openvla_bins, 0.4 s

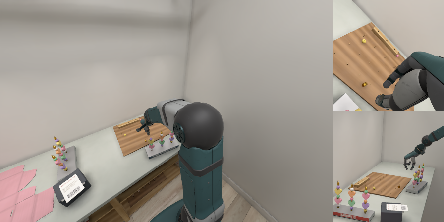R -132 142 754, 8 81 58, -54 -45 71, 9, tips 15 29 125, 15 62 125, 7 44 74. Base. Camera 717, 0 -82 -57

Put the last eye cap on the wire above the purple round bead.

111 151 175 146 105 80 19 128 128 128 128 128 128 128 128 129 128 128 128
